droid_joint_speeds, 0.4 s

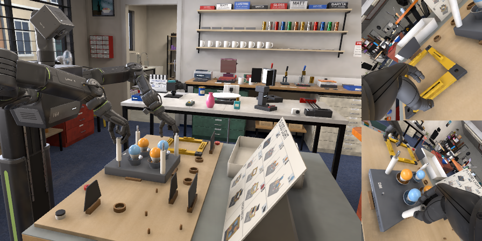R joints 122 50 -122 137 64 -55 65, 423 -115 148, 1 -8 -100, 87 50 -3, 10, tips 13 27 105, 20 48 105, 5 50 106, -8 35 48, -18 35 43. L joints 104 65 -122 122 47 -53 74, 498 254 58, 0 0 -100, -100 2 0, 50, tips 12 -8 104, 20 -70 105, 5 -70 105, -8 -34 56, -18 -32 50. Torso joints 734. Base. Camera 860 -964 476, -23 94 -26, 97 25 3

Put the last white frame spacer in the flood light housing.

[-0.12, -0.01, -0.03, 0.00, -0.17, 0.01, 0.08, 1.00, 0.000, 0.000, 0.000, 0.000, 0.000, 0.000, 0.000, 0.000, 0.000, 0.000, 0.000, 0.000, 0.000, 0.000, 0.000, 0.00, 0.00, 0.00, 0.00, 0.00, 0.00, 0.00, 0.39, 0.000, 0.000, 0.000, 0.000, 0.000, 0.000, 0.000, 0.000, 0.000, 0.000, 0.000, 0.000, 0.000, 0.000, 0.000, 0.000, 0.000, 0.000, 0.000]
